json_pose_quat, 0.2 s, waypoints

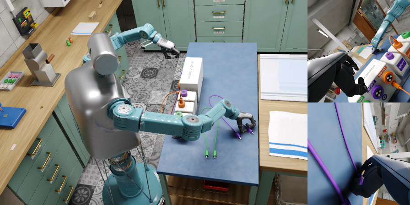R 653 -403 880, 1 -53 -85, 100 2 0, 8, tips 18 31 106, 18 63 108, 6 43 75. L 502 97 1132, 19 -28 -94, -54 77 -34, 14, tips 17 -26 106, 17 -68 107, 6 -44 74. Base. Camera -91 -1164 2158, 23 68 -69, 88 -44 -15
{"right": {"position": [0.653, -0.403, 0.880], "rotation": [0.197, 0.673, 0.686, -0.193], "gripper": 0.008, "thumb": [0.018, 0.031, 0.106], "index": [0.018, 0.063, 0.108], "middle": [0.006, 0.043, 0.075]}, "left": {"position": [0.502, 0.097, 1.132], "rotation": [0.050, -0.295, 0.939, -0.167], "gripper": 0.014, "thumb": [0.017, -0.026, 0.106], "index": [0.017, -0.068, 0.107], "middle": [0.006, -0.044, 0.074]}, "base": [0.000, 0.000, 0.000]}

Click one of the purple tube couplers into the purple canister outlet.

{"right": {"thumb": [0.017, 0.028, 0.106], "index": [0.017, 0.063, 0.108]}, "left": {"position": [0.502, 0.096, 1.132], "gripper": 0.015}}
